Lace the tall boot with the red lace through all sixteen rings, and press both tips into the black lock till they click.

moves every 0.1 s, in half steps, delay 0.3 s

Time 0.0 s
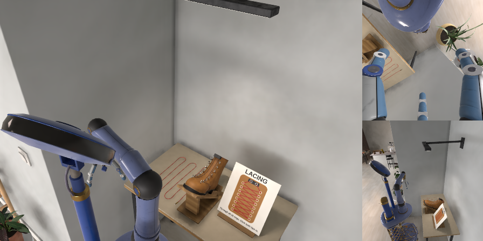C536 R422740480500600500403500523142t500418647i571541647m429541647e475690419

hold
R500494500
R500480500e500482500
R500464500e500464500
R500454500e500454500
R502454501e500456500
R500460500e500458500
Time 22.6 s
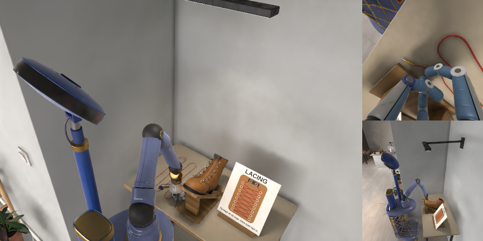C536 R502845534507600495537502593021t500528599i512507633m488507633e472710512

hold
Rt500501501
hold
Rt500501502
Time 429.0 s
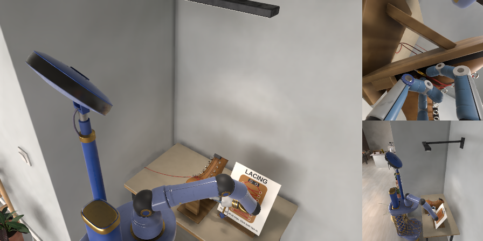C536 R544816522417517553486402511024t500527599i514508631m486508631e548742468

Rt500499498
Rt500499499
R497500503t500499499
Rt500500499
R500500500t500500499
Rt500501500
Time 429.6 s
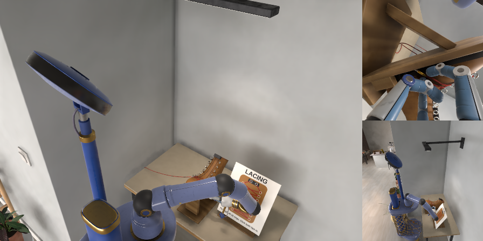C536 R544816522417517553486402511023t500527598i514508631m486508631e548742468

Rt500500501
Rt500500502
Rt500500502
hold
Rt500500498i498498501m501499501
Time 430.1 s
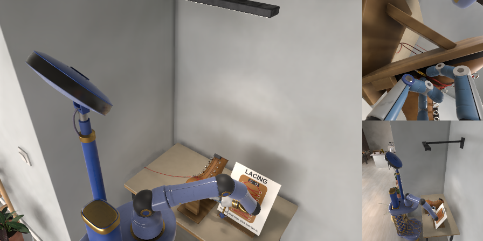C536 R544816522417517553486402511024t500527599i514508631m486508631e548743468

Rt500499499i497498501m503498501
Rt500499499
Rt500500499i496498501m503498501
Rt500500499i496498500m503498501
Ri496498499m504498500
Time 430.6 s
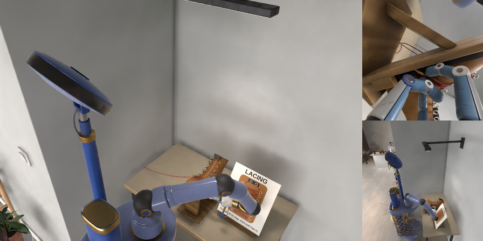C536 R544816522417517553486402511020t500527599i512507632m489507632e548743468

Rt500500501i495497498m504497499
Rt500501502i495497498m504497499
Ri495498498m504498499
Rm505498499
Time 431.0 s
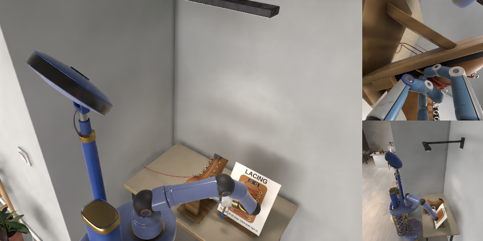C536 R544816522417517553486402511015t500527597i509505633m491505632e548743468

Rt500499499m506498498
Rm506498497
Rm506498496
Rt500500499m506498496
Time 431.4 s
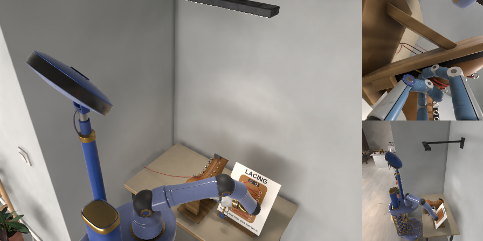C536 R544816522417517553486402511012t500528599i507503632m494502632e548743468

R505496498m506498496
R516492494m506498496
R521490492t500500501
R521490492m506498496
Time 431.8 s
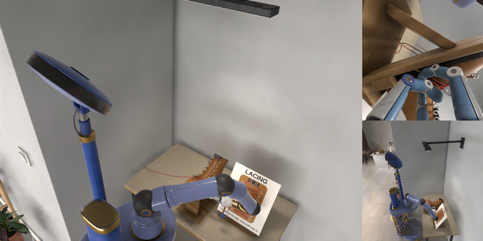C536 R544815522417517553486402511010t500527598i507502632m495501631e548743468

R514492493t500501502
hold
Rt500500499
Rt500499499m506499496
